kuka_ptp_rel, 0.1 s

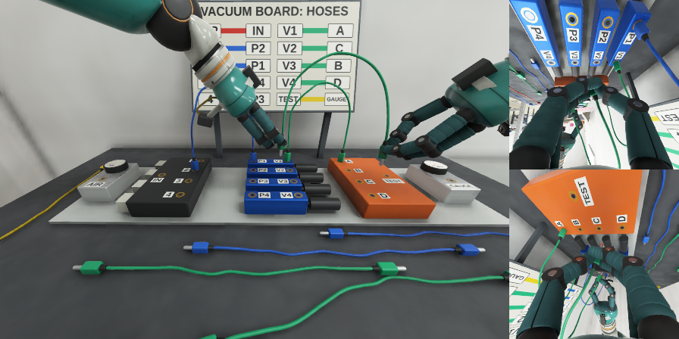R joints 81 86 -87 109 -70 31 39, 497 -243 130, 37 51 -77, -93 26 -27, 0, tips 0 -7 145, 12 0 143, -12 15 147. L joints 95 44 -91 87 -73 34 57, 542 -39 127, 20 -61 -77, 98 11 17, 0, tips 0 9 145, 12 3 142, -12 -12 146. Torso joints 483. Base. Head 0 29. Camera 199 0 246, 88 0 -48, 0 -100 0

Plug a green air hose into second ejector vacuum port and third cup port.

R: PTP_REL {A1 -1.56, A2 -1.43, A3 0.26, A4 -1.05, A5 0.43, A6 -2.51, A7 -1.07}
L: PTP_REL {A1 -1.43, A2 -1.68, A3 0.29, A4 -1.85, A5 -0.48, A6 -2.06, A7 -0.83}
L: SET_thumb({thumb_x 0.0, thumb_y -2.7, thumb_z -2.1})
L: SET_index({index_x 0.0, index_y 2.1, index_z -1.4})
L: SET_middle({middle_x 0.0, middle_y 2.5, middle_z -1.6})
